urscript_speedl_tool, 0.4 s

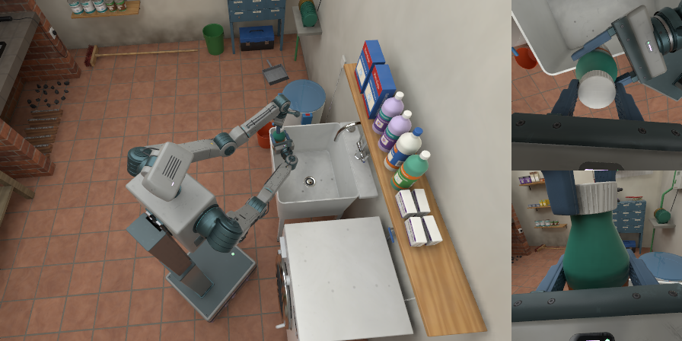R 106 1473 1059, -30 3 95, 95 0 30, 73. L 110 1394 1047, 0 100 0, -31 0 -95, 48. Camera 1667, -2 87 48, 100 2 0

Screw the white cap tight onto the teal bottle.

speedl(in_tool([0.000, 0.000, 0.000, 0.00, 0.00, 0.00]), a=5) # right
rq_move(109) # right
speedl(in_tool([-0.001, 0.002, 0.001, 0.00, 0.00, 1.88]), a=5) # left
rq_move(156) # left
